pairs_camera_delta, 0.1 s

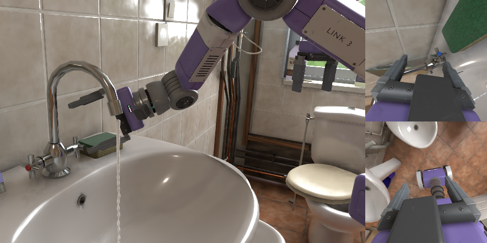R 357 -96 897, -5 96 28, 93 -6 36, 94. L -214 12 708, -93 37 -7, 37 93 7, 94. Camera 1179, 5 -96 -28

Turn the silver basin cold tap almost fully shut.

R: position x=+0 y=+0 z=+0 | L: position x=-6 y=+6 z=+6 rotation rx=+0.1 ry=-0.1 rz=+0.0
